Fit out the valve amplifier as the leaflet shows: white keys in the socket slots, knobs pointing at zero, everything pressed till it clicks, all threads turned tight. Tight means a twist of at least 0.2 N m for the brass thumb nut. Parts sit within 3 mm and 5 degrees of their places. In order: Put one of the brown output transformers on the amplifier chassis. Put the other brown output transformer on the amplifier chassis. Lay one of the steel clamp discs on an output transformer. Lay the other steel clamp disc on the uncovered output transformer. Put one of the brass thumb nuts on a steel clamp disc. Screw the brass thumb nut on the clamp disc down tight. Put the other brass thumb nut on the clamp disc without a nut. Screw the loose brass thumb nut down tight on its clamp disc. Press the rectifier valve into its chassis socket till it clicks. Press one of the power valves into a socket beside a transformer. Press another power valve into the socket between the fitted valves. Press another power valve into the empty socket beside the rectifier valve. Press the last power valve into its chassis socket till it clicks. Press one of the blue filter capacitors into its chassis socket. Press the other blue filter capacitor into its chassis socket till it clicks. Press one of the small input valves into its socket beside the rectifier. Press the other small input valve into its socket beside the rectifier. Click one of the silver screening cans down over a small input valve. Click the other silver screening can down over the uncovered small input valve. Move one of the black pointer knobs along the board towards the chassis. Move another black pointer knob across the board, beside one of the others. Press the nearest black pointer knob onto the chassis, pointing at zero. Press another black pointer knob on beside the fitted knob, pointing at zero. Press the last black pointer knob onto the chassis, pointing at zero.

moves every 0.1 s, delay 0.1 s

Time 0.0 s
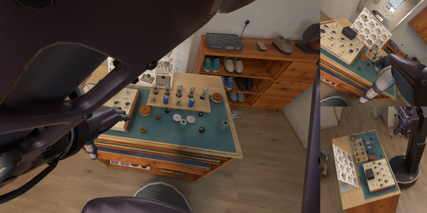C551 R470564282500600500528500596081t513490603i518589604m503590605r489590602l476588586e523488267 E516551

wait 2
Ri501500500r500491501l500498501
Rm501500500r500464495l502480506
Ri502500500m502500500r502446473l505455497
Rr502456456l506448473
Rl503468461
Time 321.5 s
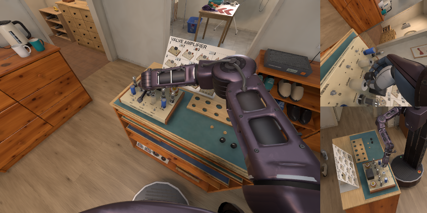C552 R481615366526593527426501568018t513524604i520554605m505553605r492535547l482535543e543548310 E505552

R452509510500479501500e467531498
R454517510501480501500e464542494
R464525507501484500500e465544490
R479530504501491500500e474541488
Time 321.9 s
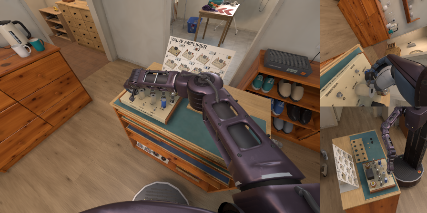C552 R463620370518593533411501546018t513524604i520554605m505553605r492535547l482535543e528563308 E505552

R491526501501496500500e484530490
R499515500
hold
hold
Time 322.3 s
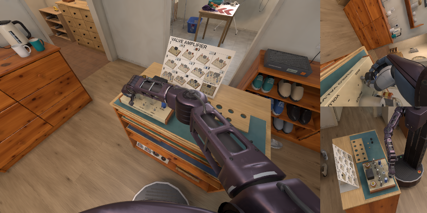C552 R460627371516593534409500542018t513524604i520554605m505553605r492535547l482535543e524570306 E505552

hold
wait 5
R501500498500500501500
R502501498500500502500
R502501498500500503500e507507500
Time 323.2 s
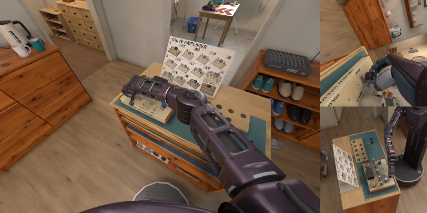C551 R461628371516593534409500543018t513524604i520554605m505553605r492535547l482535543e526571306 E505552

R501501498500500503500e506509499
R501505498
R500508499
R500510499t499513496r500501499
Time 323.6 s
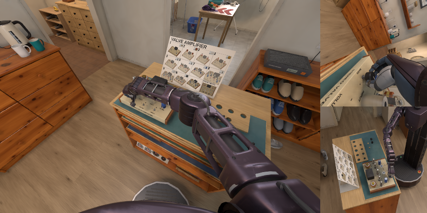C551 R461629371513593534410497543018t513524604i520554605m505553605r492535547l482535543e527574305 E505552

R499510499
R500507499
hold
hold
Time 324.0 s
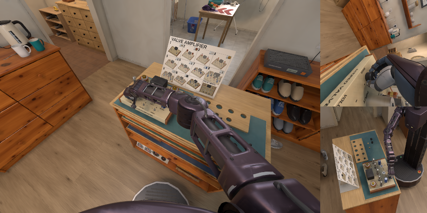C552 R461632371513593534410497543018t511524604i520554605m504553605r492536547l482535543e526575305 E505552

hold
Rt502516495i499493498m500490496r499500500
R500500499500501500500t503526489i498488496m500485493r499500501
R500504499t504529487i498486495m500484492
R500508500500501500500i498485495m500483492
